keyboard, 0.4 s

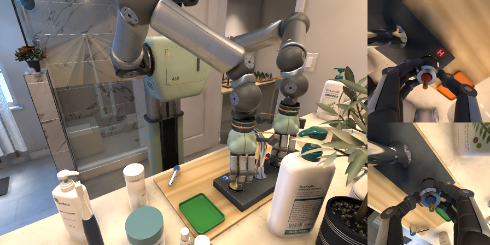R 155 380 462, 0 100 -5, -7 -5 -100, 40, tips 0 -26 144, 23 20 146, 0 32 147, -23 20 146. L 328 380 570, -2 100 -4, 33 4 94, 40, tips 0 26 144, 23 -21 145, 0 -31 147, -23 -21 145. Base. Camera 467, -1 41 91, 100 1 0

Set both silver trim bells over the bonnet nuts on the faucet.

R> d2 s2 e39 x15 L> d2 s2 e39 j1 x15 thumb 0 1 1 index 0 -1 1
